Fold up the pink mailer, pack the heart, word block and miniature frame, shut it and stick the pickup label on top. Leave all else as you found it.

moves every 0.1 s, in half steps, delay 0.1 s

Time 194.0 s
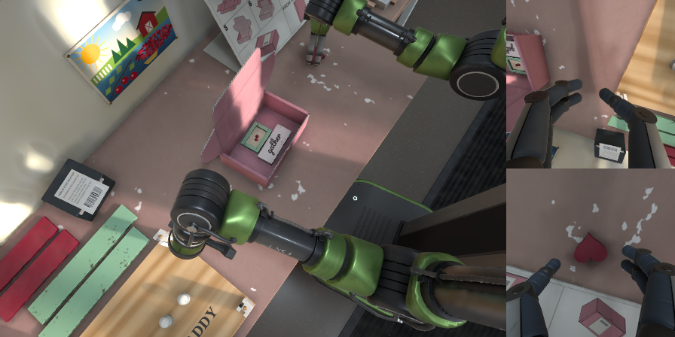C572 R543696406500600500481500402090t500446645i512553646m488553647e617637342 L472673271499597525448521417024t500521645i512480646m488480647e564637242

R502544501m500495500
R504546500t500506500i500495500m500495500
R504534500t500506500i500495500m500495500
R504520500i500495500m500495500
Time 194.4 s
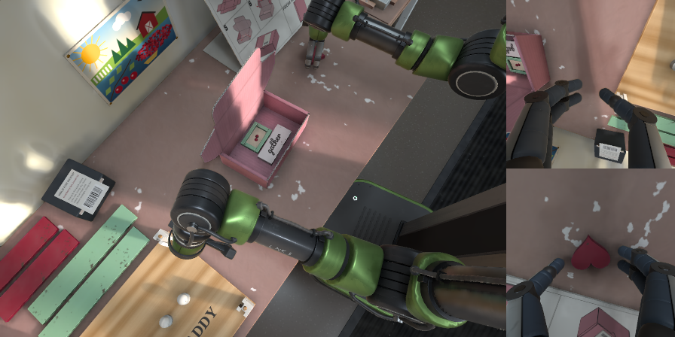C572 R542702406500600500481500402076t500453645i512546646m488547647e617637342 L472673271499597525448521417024t500521645i512480646m488480647e564637242

Rt500505500i500495500m500495500
Rt500505500i500495500m500495500
Rt500505500i500495500m500495500
Rt500505500i500495500m500495500
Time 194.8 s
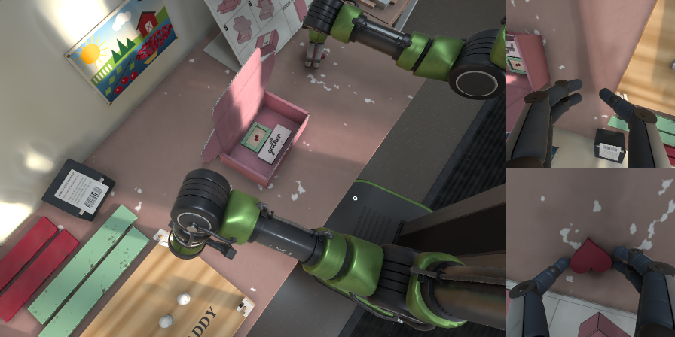C572 R543703406500600500481500402065t500459645i512541646m488541647e617637342 L472673271499597525448521417024t500521645i512480646m488480647e564637242

Rt500505500i500495500m500495500
Rt500505500i500495500m500495500
Rt500505500i500495500m500495500
Rt500499500i500495500m500500499
